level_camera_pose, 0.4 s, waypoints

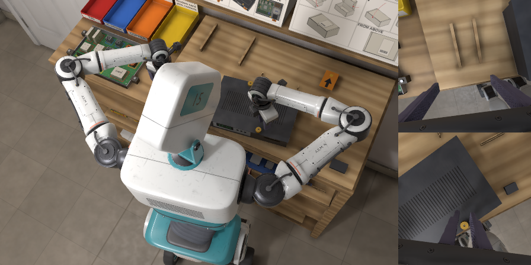R 113 1347 695, 9 100 4, 44 -1 -90, 26. L -248 1343 860, 0 100 0, 85 0 -52, 128. Base. Camera 1448, -9 89 44, 100 10 0
R528837424509600504544499410026 L438836465500600500585500448128 B500500500

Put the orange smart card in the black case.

R538835430520596517564500423064
